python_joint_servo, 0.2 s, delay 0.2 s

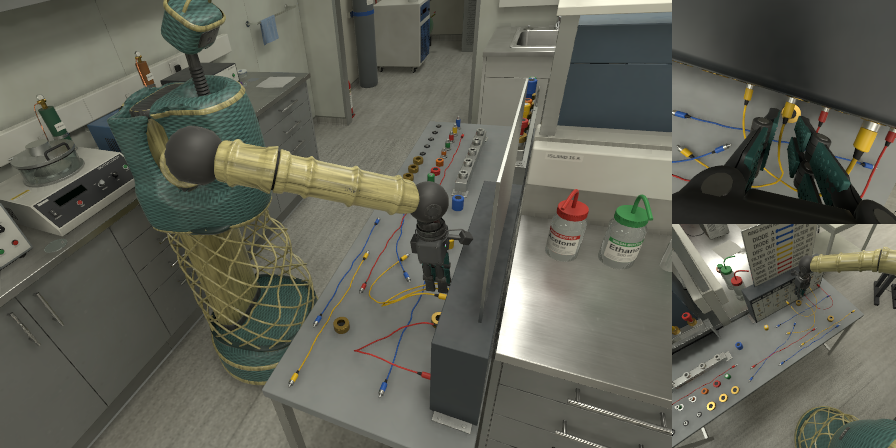R joints 129 42 32 84 -59 -61 30, 862 -429 136, 12 -1 -99, -14 -99 -1, 23. Torso joints 615. Camera 915 -1163 875, -30 74 -60, 95 28 -12
arm.servo_j([2.256, 0.731, 0.558, 1.465, -1.038, -1.069, 0.521])
arm.gripper.move(0.023)
torso.move(0.615)

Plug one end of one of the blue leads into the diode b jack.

arm.servo_j([2.407, 0.775, 0.533, 1.612, -1.052, -1.135, 0.642])
